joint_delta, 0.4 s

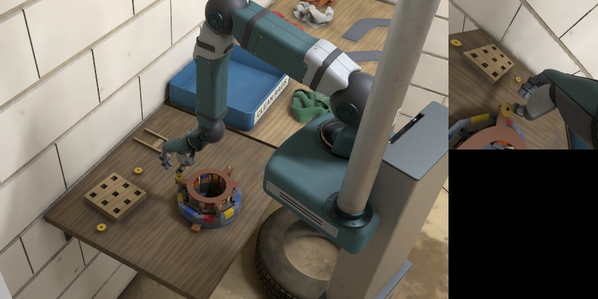R joints -10 69 112 -39 0, 527 95 105, 0 0 -100, 99 17 1, 24, tips 19 34 122, 24 72 125, 7 73 125. Torso joints 921. Base. Camera -301 812 1214, 48 -55 -68, -72 -70 5

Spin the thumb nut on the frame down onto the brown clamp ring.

R459501506500499515t492483503m500500500 B500500499
